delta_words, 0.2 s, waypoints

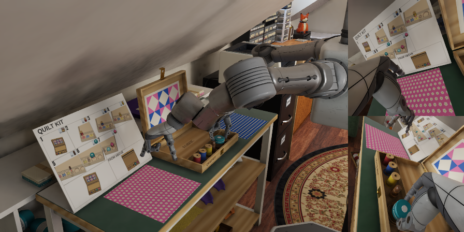R 193 683 1337, 0 100 0, -96 0 -27, 29, tips 13 16 134, 16 75 135, 7 48 68, -11 47 60. L -57 619 1072, 0 100 0, 99 0 -16, 73, tips 9 10 133, 17 -111 135, 7 -47 81, -11 -43 72. Base. Camera 738, 0 40 92, 100 0 0

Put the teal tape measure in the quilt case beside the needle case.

R down 17 tipaway 0 close 16t498517498i502485496m500500500r500499500 L right 0t500500500i500498500m500500500r500500501 B500500500
